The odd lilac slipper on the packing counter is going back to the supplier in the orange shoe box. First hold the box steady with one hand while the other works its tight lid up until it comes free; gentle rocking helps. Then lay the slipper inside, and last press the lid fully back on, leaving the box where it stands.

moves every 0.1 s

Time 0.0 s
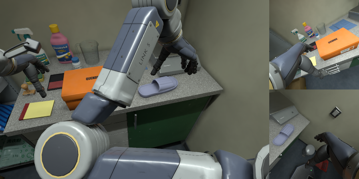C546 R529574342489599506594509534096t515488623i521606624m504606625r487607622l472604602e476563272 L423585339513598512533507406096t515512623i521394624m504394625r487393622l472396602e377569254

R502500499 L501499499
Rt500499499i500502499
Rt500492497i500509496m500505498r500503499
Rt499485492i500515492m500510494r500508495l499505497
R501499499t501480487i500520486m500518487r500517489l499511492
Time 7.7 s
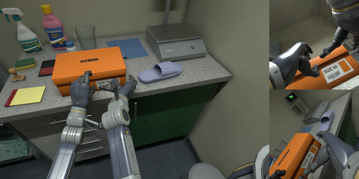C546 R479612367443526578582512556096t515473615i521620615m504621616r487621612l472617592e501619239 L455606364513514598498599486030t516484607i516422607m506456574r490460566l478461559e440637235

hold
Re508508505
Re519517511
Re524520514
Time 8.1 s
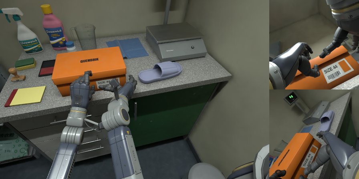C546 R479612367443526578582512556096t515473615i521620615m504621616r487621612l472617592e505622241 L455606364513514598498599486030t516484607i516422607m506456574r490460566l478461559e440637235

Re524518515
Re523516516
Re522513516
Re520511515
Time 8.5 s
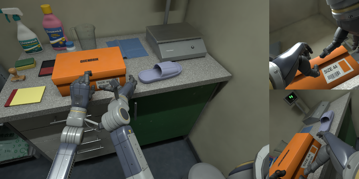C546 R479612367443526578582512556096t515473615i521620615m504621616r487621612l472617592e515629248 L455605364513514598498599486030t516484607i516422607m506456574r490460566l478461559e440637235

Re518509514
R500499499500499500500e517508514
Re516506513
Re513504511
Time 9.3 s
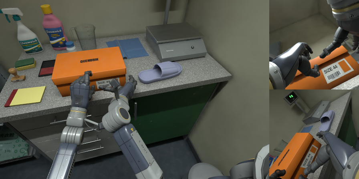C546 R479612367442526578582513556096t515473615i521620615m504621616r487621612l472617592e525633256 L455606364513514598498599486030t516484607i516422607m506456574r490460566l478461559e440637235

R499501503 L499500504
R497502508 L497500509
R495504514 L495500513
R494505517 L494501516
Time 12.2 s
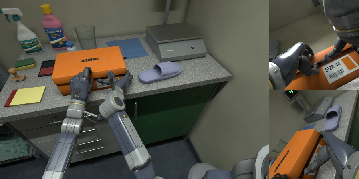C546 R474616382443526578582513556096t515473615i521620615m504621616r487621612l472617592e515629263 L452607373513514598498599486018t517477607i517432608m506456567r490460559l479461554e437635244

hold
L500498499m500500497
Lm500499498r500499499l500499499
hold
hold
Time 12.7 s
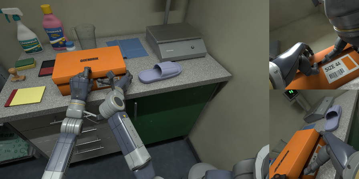C546 R474616382443526578582513556096t515473615i521620615m504621616r487621612l472617592e515629263 L452606373513514598498599486019t517477607i517432608m506455563r490459557l478459551e437635244

R499499502 Lr499499499l500499499
R497499505500499500500
R495500503 L503499499
R495500500500501501500 L505499500
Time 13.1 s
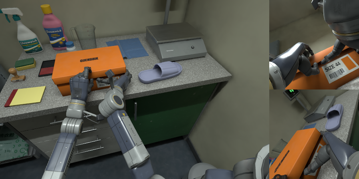C546 R473616383442526578582513556096t515473615i521621615m504621616r487621612l472617592e514628264 L452606373513514598498599486019t517477607i517432608m506455563r490458556l478458551e437635244

R495500499500502501500 L506499499
R495500499499502501500 L507499498
R495500500499503500500i500497501m500499500 L506498497501500498500
R495501501500504500500i500496502 L506497497
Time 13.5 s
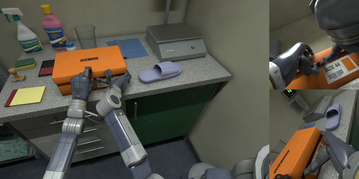C546 R472616384445526579583514553096t515472614i521622614m504622616r487622612l472617592e513627265 L452606373512514598500599486019t515477608i517432608m506455563r490458556l478458551e438635244

R495502501501503499500t500501500 L506496497499501500500
R496502501501503498500 L506495496498501503500
R497503501 L507494496498501504500
R497503501501503497500t498502501i500497502 L507494496498501503500t504482491i503516492r500499500
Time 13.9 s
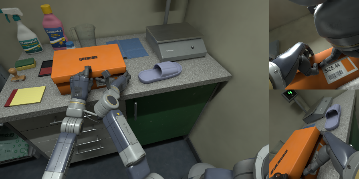C546 R472617384446525581584513552096t517472614i521621614m504621616r487622612l472617592e512627265 L452605373512517598497599484019t514478609i517434608m506455563r490458556l478458551e437635244

R497504501 L507494496499501500500
R498503501501502497500t498503501 L506495497500501498500
R498503501501502497500 L507496498500501498500
R498503501501502497500 L506497498500501498500
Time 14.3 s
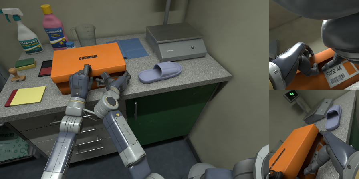C546 R472617384448526581585509552096t516473614i522622614m504621616r487622612l472617592e513627265 L452603373513517598499599483019t515478609i517434608m506455563r490457556l478458551e437635244

R500502500500500499500i499495503 L504499498501501500500
R502499498499497500500 L502500499501500503500
R505498499499497501500t499501500i499494503 L499501500501500503500
R507497499500498502500t500499500 L498501500502500502500e493499502
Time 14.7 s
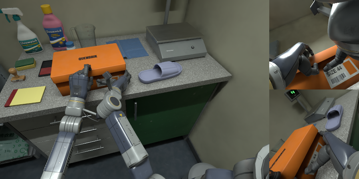C546 R472617384444526579583510555096t514475615i521619616m504621616r487622612l472617592e514628264 L452603373513516598497599484019t516478608i517433609m506455563r490457556l478458551e436635244

R506497498500499501500t501498499
Ri500502499
Ri500504498
R501500499
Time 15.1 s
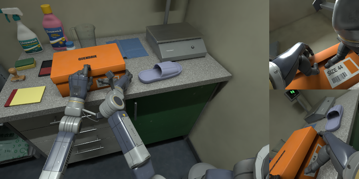C546 R474616384443526578582510556096t515475615i521618616m504621616r487622612l472617592e515629264 L452603373513515598496599486019t517478608i517433609m506455563r490457556l478458551e435634244

hold
L501497499500500501500
L501494499501500502500
L501489499502501503500
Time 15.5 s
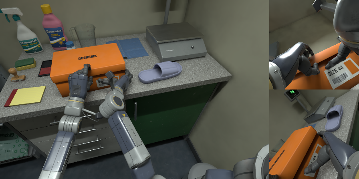C546 R474617384443526578582510556096t514475615i521620615m504621616r487622612l472617592e515629264 L452602373512515598495599486019t517478608i517433609m506455563r490457556l478458551e435634245

L501485499502501503500
L500479499502500503500
L499473498502500503500
L496470497
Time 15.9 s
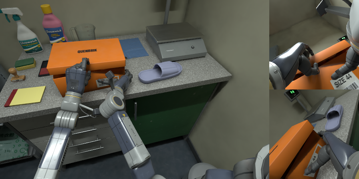C546 R474617384443526578582510556096t513474614i521620615m504621616r487622612l472617592e515629264 L451593373512513598490599489019t517478608i517433609m506455563r490457556l478458551e432633247

R501499499 L491470496
R504497495 L479478491501500501500
R507495490 L466489485
R511493485 L457495482
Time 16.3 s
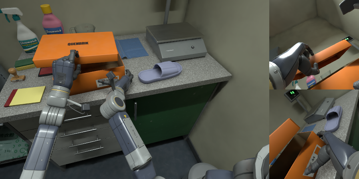C546 R475616382443526578582510556096t513474614i521620615m504621616r487622612l472617592e517629262 L442584370512512599489599489019t517478608i517433609m506455563r490457556l478458551e424631245

R514490483500499500500 L453498481
R516486486500494497500 L452499481
R516482491500490493500 L452499481
R516479495500487492500 L452499482
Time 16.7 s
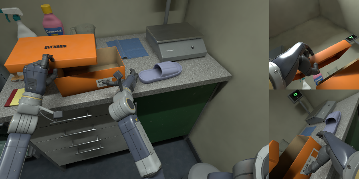C546 R482610376439529573578506563096t513474614i521620615m504621616r487622612l472617592e523632260 L421584362512512599489599489019t517478608i517433609m506455563r490457556l478458551e412628236

R515477496500485491500 L452499482
R516477498500485491500 L453499481
R516479499500484491500t502503502i500496503m500496503r500496503l500497503 L453498481
R518482501500484490500t502504503i500499500m500499500r500495503 L453498481t501482491i503516493
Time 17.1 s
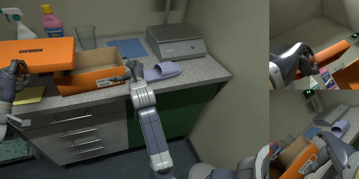C546 R488601375428538558562497579096t514474615i521619616m504620617r487621613l472616593e525632265 L399584354512512599489599489019t517478608i517433609m506455563r490457556l478458551e403623228

R519484504500485490500t501510505i500495502m500498501 L453499481
R521488507501485491500t500502502i500498502m500498502 L453498481
R524493511501484491500t500504501i500497502m500498501 L455498482
R526497515500484490500t500495498i500500501m500498502 L464498485i503518491
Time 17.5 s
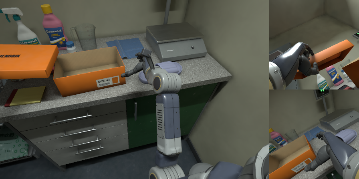C546 R497596378423549540541490591096t515480619i521616618m504617619r487617615l472614595e526630277 L378584345512512599489599489018t516477607i517432610m506455563r490457556l478458551e396617224

R528499517500485490500t500500499i500499501m500499501 L475498489
R529501518500485491500t500508503i500495502m500497501 L488499494
R529501518500485491500t500499500i500500499m500500499 L497499498
R528501518501485491500i500502499m500501500e510479536
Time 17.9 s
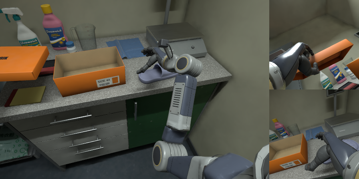C546 R509597385423560522517486598096t515483619i521612619m504615619r487617615l472614595e529623292 L371584342512512598489599489018t516477607i517432610m506455563r490457556l478458551e393615223

R528501518501485491500
R528501518500485490500
R528501518500485490500
R528501519500486491500
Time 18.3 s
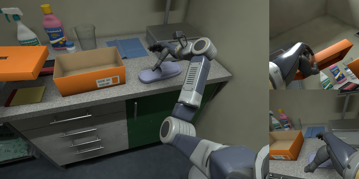C546 R521598393430571504491485598096t515478618i521616618m504617620r487617615l472614595e537612308 L371584342512512599489599489018t516477607i517432610m506455563r490457556l478458551e393615223

R528501519500486491500
R527501518500485490500
R527501517500485491500
R526501517501486491500
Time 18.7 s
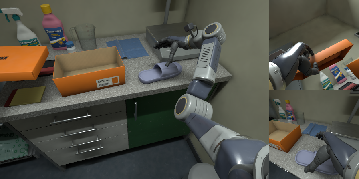C546 R533599401441580489466488593096t515478618i521616618m504617620r487617615l472614595e550597319 L371584342512512599489599489018t516477607i517432610m506455563r490457556l478458551e393615223

R525502517501487491500
R520502514500489493500
R515501509500492495500
R508501504500496497500
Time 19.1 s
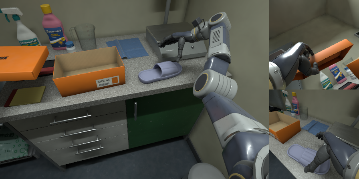C546 R542600407453586479449493586096t515478618i521616618m504617620r487617615l472614595e561577325 L371584342512512599489599489018t516477607i517432610m506455563r490457556l478458551e393615222

hold
R500500498
hold
hold
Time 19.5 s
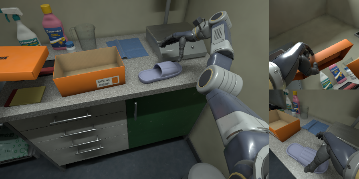C546 R543600407454586479449493585096t515478618i521616618m504617620r487617615l472614595e562575325 L371584342512512599489599489018t516477607i517432610m506455563r490457556l478458551e393615223

hold
hold
hold
R499499497
hold
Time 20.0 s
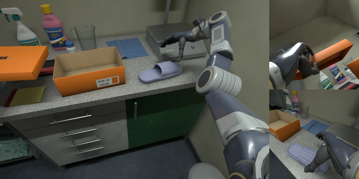C546 R543600407454586479449493586096t515478618i521616618m504617620r487617615l472614595e561576325 L371584342512512599489599489018t516477607i517432610m506455563r490457556l478458551e393615223

R500500498
hold
hold
R497506497
R494515495
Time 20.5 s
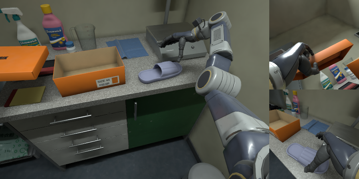C546 R542601407454586479449493586096t515478618i521616618m504617620r487617615l472614595e561577325 L371584342512512599489599489018t516477607i517432610m506455563r490457556l478458551e393615223

R490524494501499499500
R488529493
R490529494
R493526495
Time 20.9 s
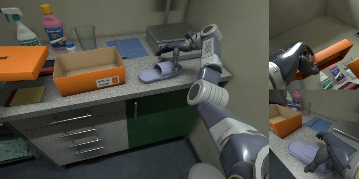C546 R538613405455587479448493585096t515478618i521616618m504617620r487617615l472614595e557588322 L371584342512512599489599489018t516477607i517432610m506455563r490457556l478458551e393615223

R496523496
R497520497
R498515498
R499511498
